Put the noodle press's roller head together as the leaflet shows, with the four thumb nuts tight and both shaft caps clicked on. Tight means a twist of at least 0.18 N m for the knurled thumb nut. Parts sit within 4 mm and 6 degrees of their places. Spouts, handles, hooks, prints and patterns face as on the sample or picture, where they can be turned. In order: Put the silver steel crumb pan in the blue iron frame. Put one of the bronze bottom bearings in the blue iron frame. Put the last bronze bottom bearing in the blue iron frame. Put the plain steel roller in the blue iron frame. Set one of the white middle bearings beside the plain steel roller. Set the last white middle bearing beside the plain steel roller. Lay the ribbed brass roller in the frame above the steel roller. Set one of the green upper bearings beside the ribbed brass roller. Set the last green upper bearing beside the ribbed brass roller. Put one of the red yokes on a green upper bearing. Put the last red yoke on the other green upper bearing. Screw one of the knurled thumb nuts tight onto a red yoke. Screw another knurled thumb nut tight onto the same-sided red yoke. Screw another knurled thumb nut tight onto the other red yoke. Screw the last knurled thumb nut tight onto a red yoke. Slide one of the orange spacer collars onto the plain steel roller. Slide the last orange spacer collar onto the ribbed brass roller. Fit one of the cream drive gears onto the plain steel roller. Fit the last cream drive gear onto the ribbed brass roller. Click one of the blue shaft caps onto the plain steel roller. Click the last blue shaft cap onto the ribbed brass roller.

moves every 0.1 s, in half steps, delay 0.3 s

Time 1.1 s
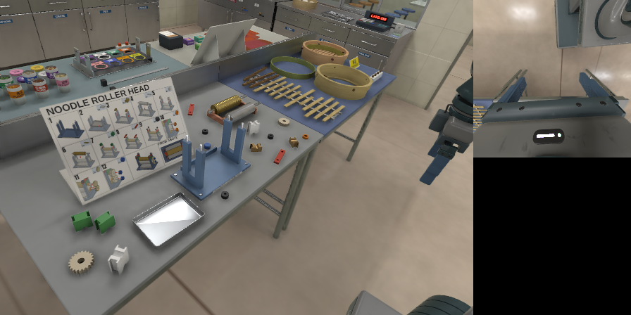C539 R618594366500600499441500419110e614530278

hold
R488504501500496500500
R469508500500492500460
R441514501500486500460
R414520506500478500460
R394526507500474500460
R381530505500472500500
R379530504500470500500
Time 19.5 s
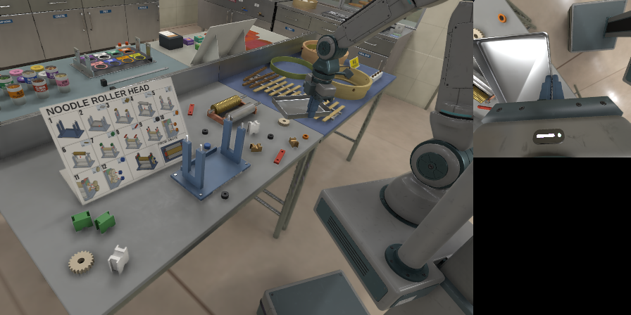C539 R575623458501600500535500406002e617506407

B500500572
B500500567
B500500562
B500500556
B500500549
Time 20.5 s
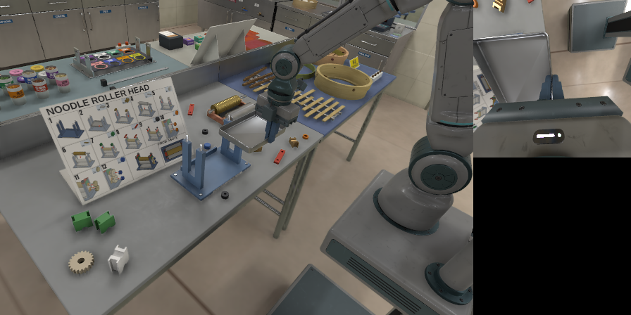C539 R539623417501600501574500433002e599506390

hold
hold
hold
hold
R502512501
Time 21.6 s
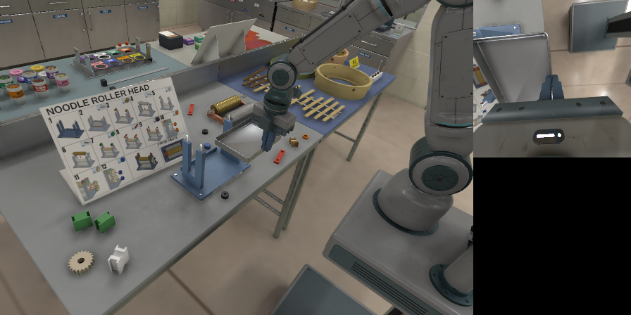C539 R538631414501600500577500436002e593509391

R502598505
R498596504502502501500
R496590504
R496578504
R496562504
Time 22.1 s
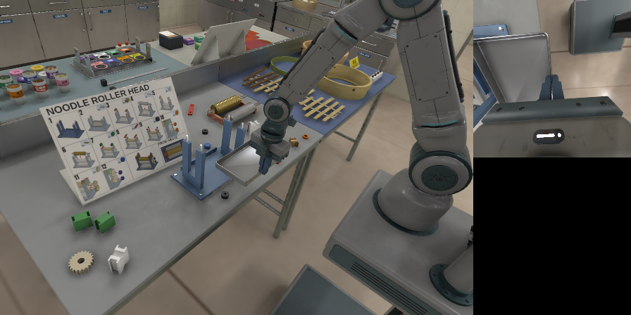C539 R540654415500600500577499436002e579518399

R492534507
R486510511
hold
R496498503
hold
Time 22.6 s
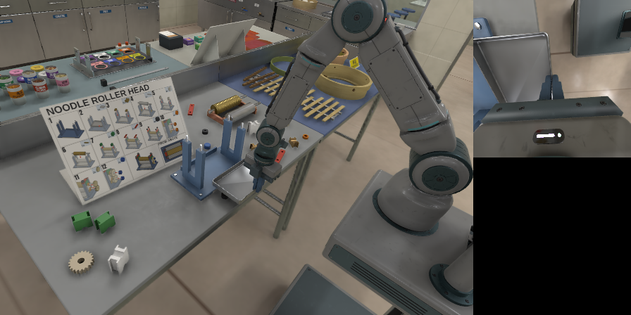C539 R538673416500600500576500435002e565531405

hold
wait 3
R499494493499500502500
R498488486
hold
R499496497
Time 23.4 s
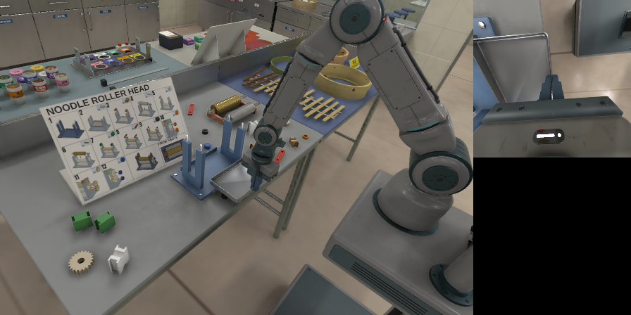C539 R537672417500600500576500435002e566531406

hold
hold
hold
hold
hold
R496498500498500499500
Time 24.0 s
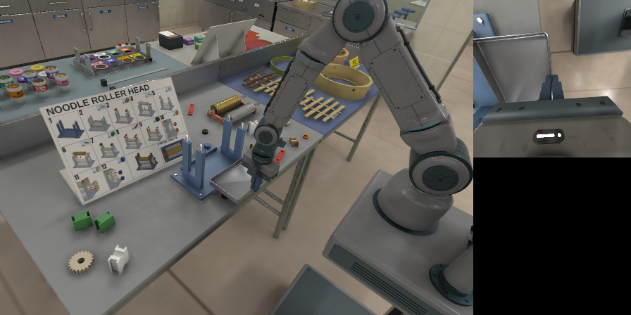C539 R537671416500600500576500435002e566530405

R489498499
R487500503
R491500504
R490498506
R489498508
R491500509
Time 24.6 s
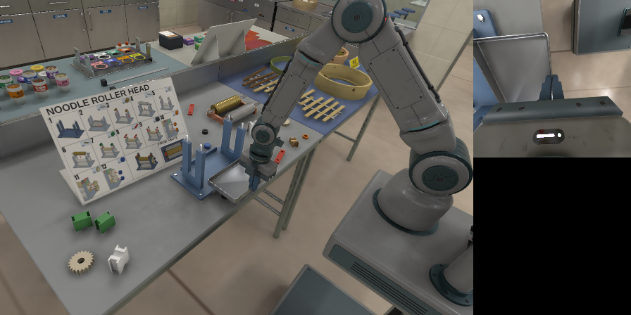C539 R535671416500600499576499435002e566531405

R492500507
R495498506
hold
hold
hold
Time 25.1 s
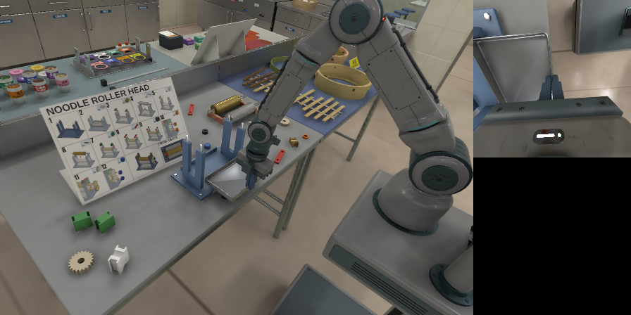C539 R532671418500600499576499435002e565532406

R492500507
R480500517
R468498528
R457498536
R456498538
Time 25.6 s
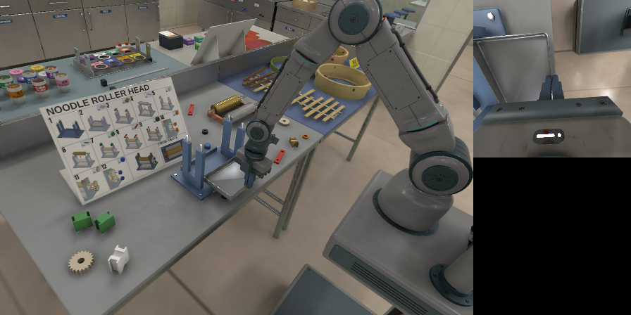C539 R531671419500600499576499435002e565532407

R460500536e487520512
R463500533501502503500e487520509
R465502529
R472512524
R478522518
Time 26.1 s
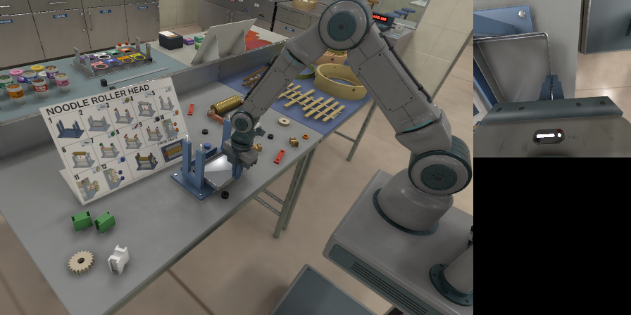C539 R519672430500600499576499435002e562538412

R487524509
R496520503
R502512501
hold
hold
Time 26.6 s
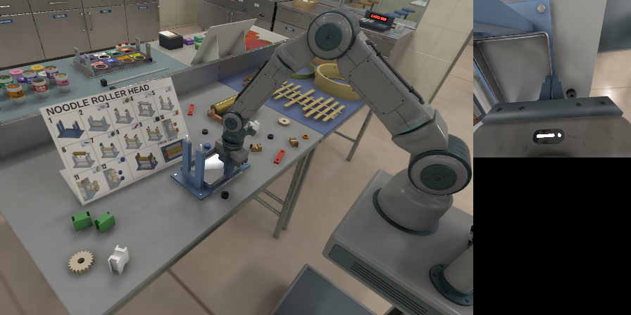C539 R514676434500600499576499435002e559544414

hold
R500500500500500500512
hold
hold
hold
hold
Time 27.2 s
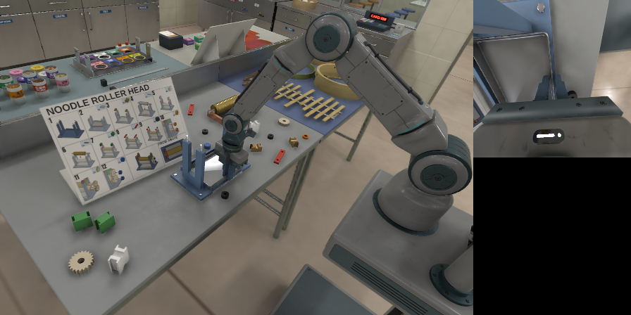C539 R514677434500600499576499435014e558545415

hold
R500482500
R500462500
R503442499500506500500
R512434499498512499540
R547444501500518500500
R585460505501522498500
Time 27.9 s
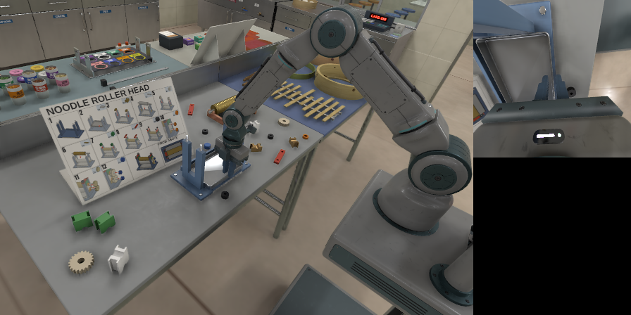C539 R514672434500600499575500434014e560542414

R603478523501526498500
R603494545500526500500
R593502569498526499500
R579502587498526499500
R563500597501526498500
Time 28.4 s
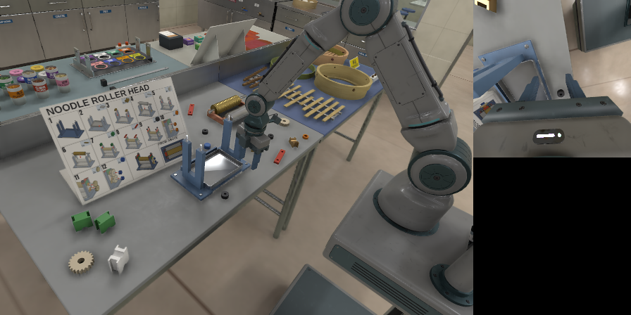C539 R533661437500600500561500421054e572528411

R548500605501526498500e521516542
R521502609500526500500
R496504610500526500500
R483512597501524498500
R475522575503520499500
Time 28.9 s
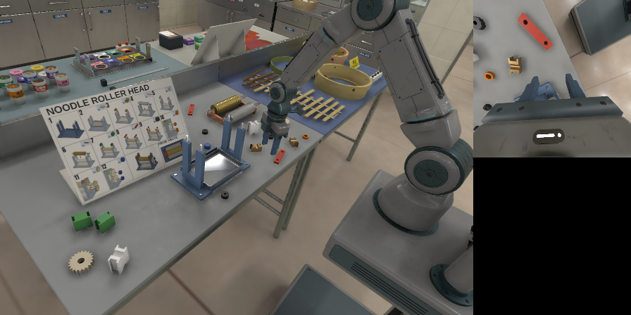C539 R551661462500600499539499408054e582528423

R482530540502512501500
R493532514502506501500
R497520501
R499506497500502500500
R501500498
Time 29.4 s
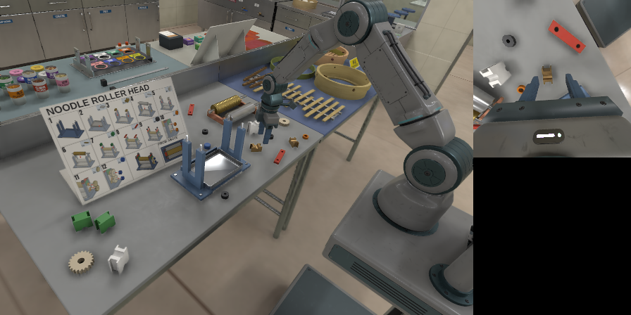C539 R547666481500600499523499403054e580540434

hold
hold
hold
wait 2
R498512508502498501500
R499524515
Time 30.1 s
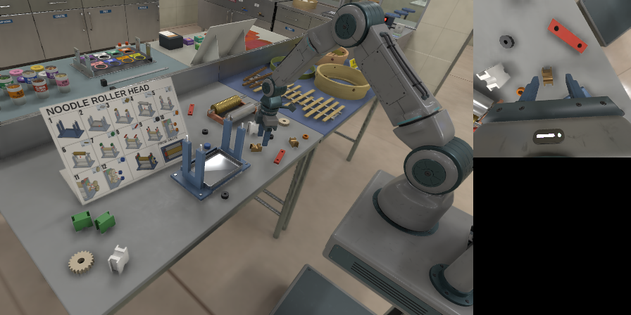C539 R547668481500600500521499402054e579542435

R499538515
R499546511
R500542504
R499530502
R500516500
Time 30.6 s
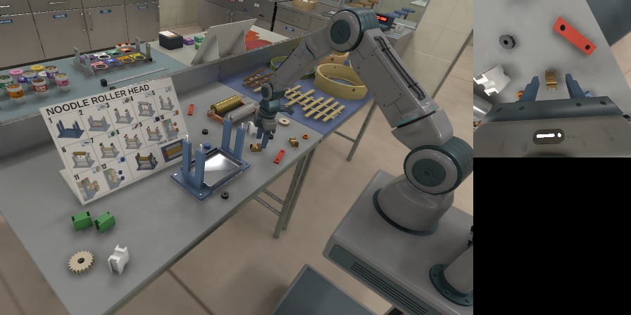C539 R547674484500600500522500403054e578546437

hold
hold
R500500500500500500460
R500500500500500500460
R500500500500500500460
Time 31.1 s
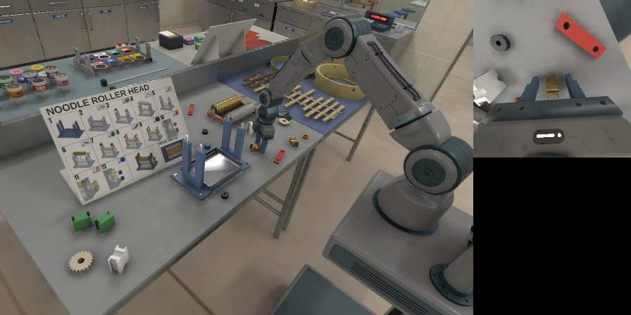C539 R547680484500600500522500402054e576551440

R500500500500500500490
R500500500500500500490
R500500500500500500490
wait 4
R500482500
R500464500500504500500
R500438500502516501500
R499418497500528500500
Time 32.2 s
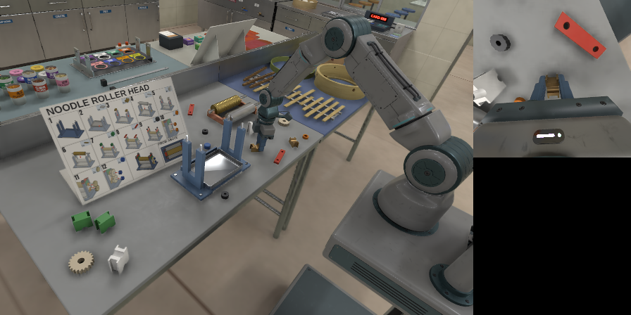C539 R547680484500600500522500402025e576551440

R495400493500538500500
R488394485500542500500
R471398469500544500500
R456408455498546499500e484454429
R443422444498546499500e478464428
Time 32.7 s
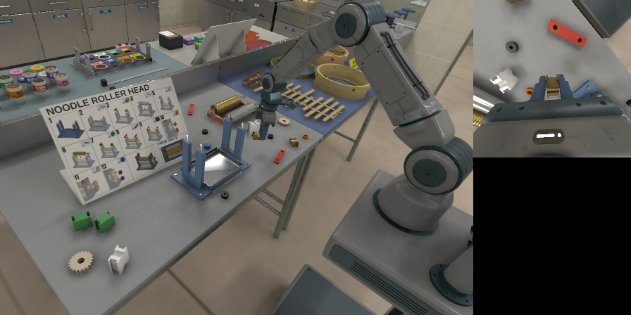C539 R546662483500600501503501400025e579539432

R436432436499544502500e481472432
R431438432499544502500
R433448433499544502500
R447482446500538500500
R464514464500530500500
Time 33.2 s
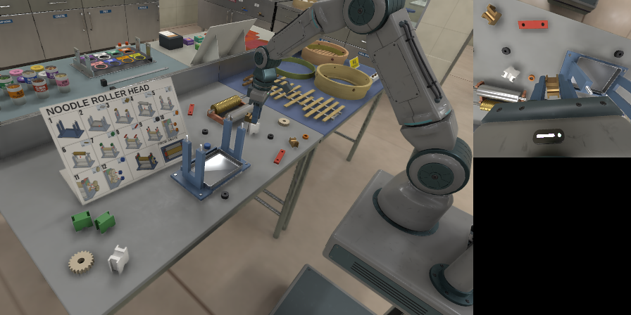C539 R532637469500600501457501410025e574526410

R481532484499516502500
R496536496
R502520501500500500500
R502504501
hold
